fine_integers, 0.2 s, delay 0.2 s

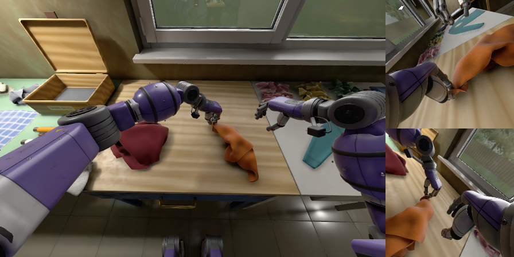R 471 -263 932, 15 8 -98, 87 46 17, 40, tips 15 19 124, 21 74 126, 4 74 125, -12 75 122. L 564 -92 821, 2 -5 -100, -33 94 -5, 0, tips 15 -40 124, 21 -53 125, 3 -49 126, -13 -47 122. Base. Head 0 53. Camera 165 0 1293, 61 0 -80, 0 -100 0
47095,-26284,93197,15740,26039,2275,4026,1495,1897,12448,2131,7432,12555,400,7413,12547,-1245,7493,12180,56367,-9183,82148,-5172,30857,-816,0,1466,-3972,12447,2096,-5325,12486,321,-4937,12554,-1275,-4717,12157,0,0,0,4,9190

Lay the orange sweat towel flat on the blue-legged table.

47064,-26283,93198,15740,26036,2268,4041,1502,1908,12436,2133,7436,12553,400,7391,12556,-1231,7462,12111,55709,-8696,88727,-5843,30638,-1753,0,1716,-6231,11471,2012,-4216,12009,448,-4205,12155,-1200,-4705,12150,-2,1,-1,4,9181
